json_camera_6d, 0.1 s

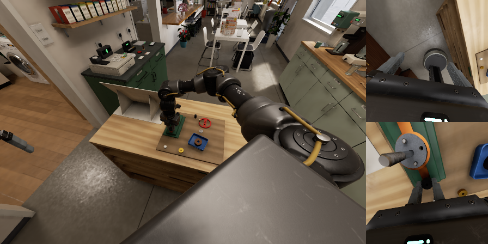R -78 41 800, 0 65 76, 92 29 -25, 25. L -542 112 368, 0 65 76, 82 -43 37, 110. Head -35 49. Camera 712, 0 -65 -76
{"right": {"position": [-0.078, 0.041, 0.800], "rotation": [0.383, -0.701, 0.602, 0.924, 0.292, -0.248], "gripper": 0.025}, "left": {"position": [-0.542, 0.112, 0.368], "rotation": [-0.567, -0.626, 0.535, 0.824, -0.431, 0.368], "gripper": 0.110}, "head": [-0.603, 0.863]}

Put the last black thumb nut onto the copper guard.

{"right": {"position": [-0.077, 0.042, 0.801], "rotation": [0.772, -0.482, 0.415, 0.636, 0.587, -0.501], "gripper": 0.001}, "left": {"position": [-0.542, 0.111, 0.368], "rotation": [-0.567, -0.626, 0.535, 0.824, -0.431, 0.369], "gripper": 0.110}, "head": [-0.602, 0.863]}
